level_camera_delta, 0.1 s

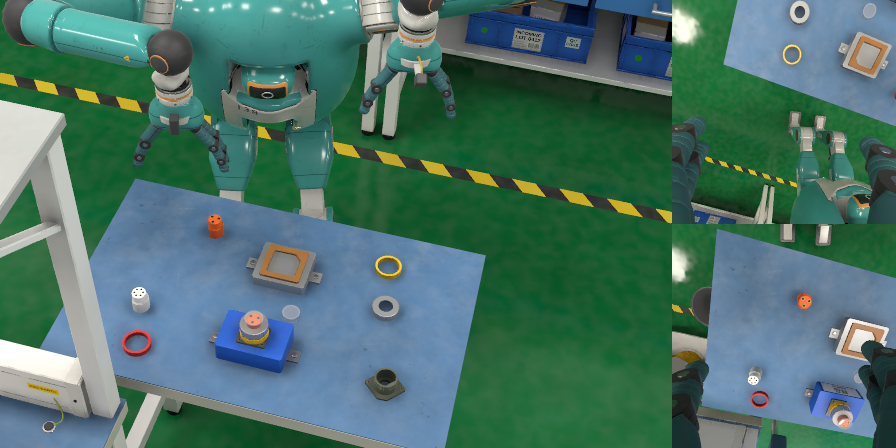R -222 1230 1256, 0 100 0, 100 0 3, 126, tips 0 -75 146, 12 74 147, -12 74 147. L 167 1140 1311, 0 100 0, -100 0 -3, 126, tips 0 75 145, 12 -74 147, -12 -74 147. Base. Camera 2263, 3 74 67, 100 -4 0

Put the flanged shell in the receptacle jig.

R502500498500500500500 L502501498500500500500 B513518470
